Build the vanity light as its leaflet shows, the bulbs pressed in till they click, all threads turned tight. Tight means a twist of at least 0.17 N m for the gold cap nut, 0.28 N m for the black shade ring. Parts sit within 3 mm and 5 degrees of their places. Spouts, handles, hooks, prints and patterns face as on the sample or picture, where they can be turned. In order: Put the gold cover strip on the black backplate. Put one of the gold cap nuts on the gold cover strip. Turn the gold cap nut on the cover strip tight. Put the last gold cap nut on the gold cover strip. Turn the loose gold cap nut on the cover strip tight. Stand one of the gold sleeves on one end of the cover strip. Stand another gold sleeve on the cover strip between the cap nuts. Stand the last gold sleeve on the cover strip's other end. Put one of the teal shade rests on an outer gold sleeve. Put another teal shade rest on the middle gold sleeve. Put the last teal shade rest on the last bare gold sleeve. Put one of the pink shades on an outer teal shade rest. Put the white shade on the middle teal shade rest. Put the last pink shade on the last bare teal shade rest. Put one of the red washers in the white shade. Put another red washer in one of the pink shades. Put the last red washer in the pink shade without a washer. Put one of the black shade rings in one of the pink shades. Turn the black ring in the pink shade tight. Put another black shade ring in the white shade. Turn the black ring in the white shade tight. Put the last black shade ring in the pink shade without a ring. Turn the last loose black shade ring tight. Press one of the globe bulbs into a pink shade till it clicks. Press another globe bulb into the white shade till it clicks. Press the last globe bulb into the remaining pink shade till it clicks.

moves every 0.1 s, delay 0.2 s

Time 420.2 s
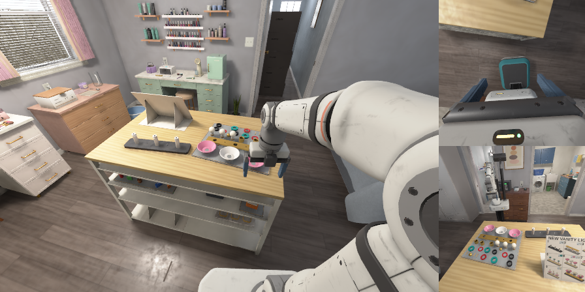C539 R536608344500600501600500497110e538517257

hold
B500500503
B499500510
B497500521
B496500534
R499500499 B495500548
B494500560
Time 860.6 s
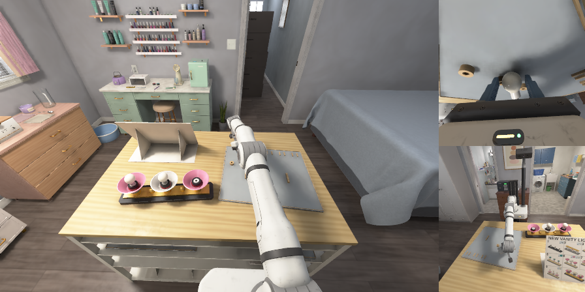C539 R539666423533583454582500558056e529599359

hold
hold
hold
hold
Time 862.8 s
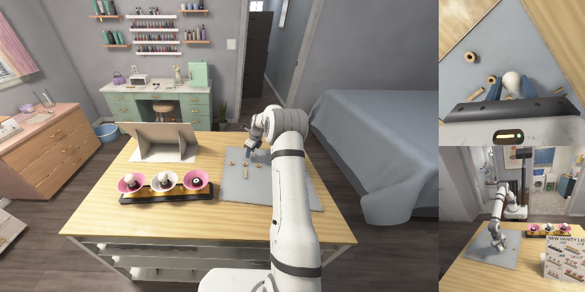C539 R543660428489599509563500578041e545558342

R504502503509494513500
R503504503508495512500
R503505504507495511500
R503505503507495511500
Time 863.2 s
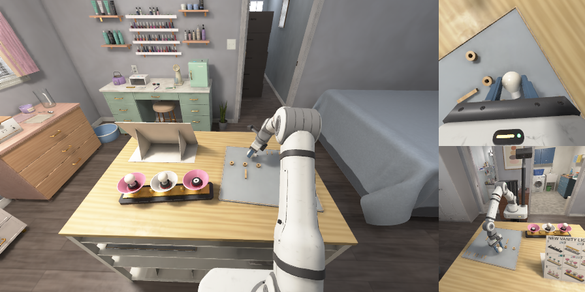C539 R545661430469593520556500583041e551557340

R502504502507496510500
R501505501506496510500
R500506501505496509500
R501506500503497506500
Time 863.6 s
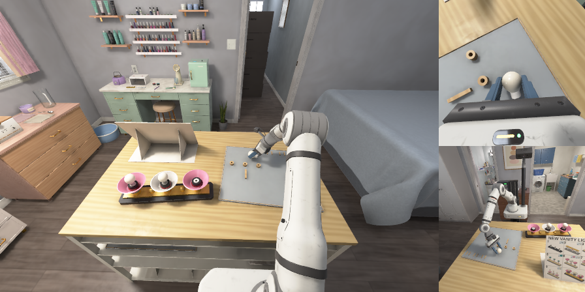C539 R546663432452583528549499587041e558561342

R500505499
R499502499
hold
R500501500
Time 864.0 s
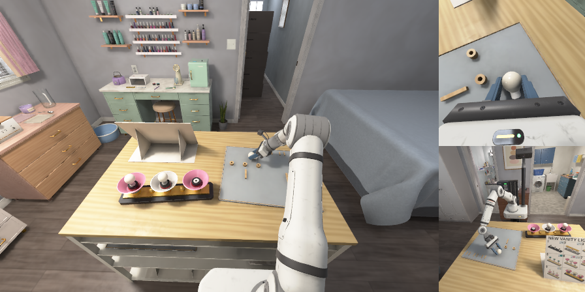C539 R546665432445579529546500589041e560564343

hold
R500501500500500500516
hold
hold
hold
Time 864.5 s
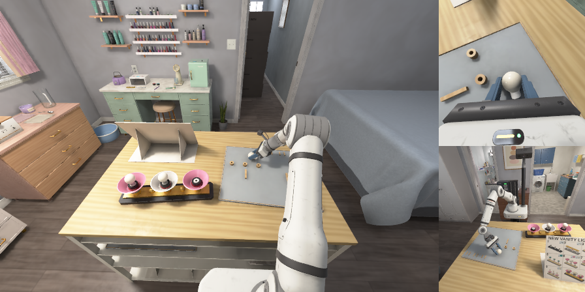C539 R546666432445579529546499589050e560564343

R500499500499500499500
R500498500498500496500
R499497500496499492500
R499495500495498490500
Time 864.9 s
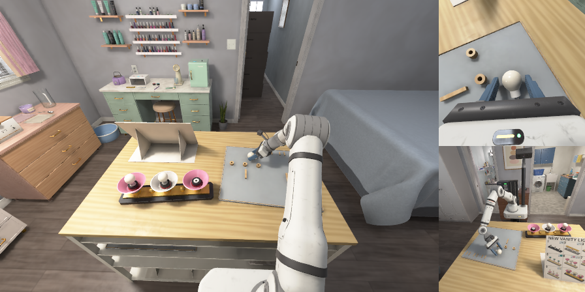C539 R546666432447580528546500589057e559564343

R500495500495498489500
R499495500494498489500
R498495500494498488500
R498495500494498487500
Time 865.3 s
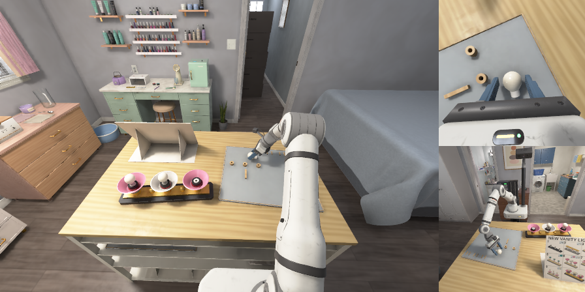C539 R546664432458588521544499590057e556562343

R497495500493498486500
R497495501493498485500
R497495501493497485500
R498495500493497484500
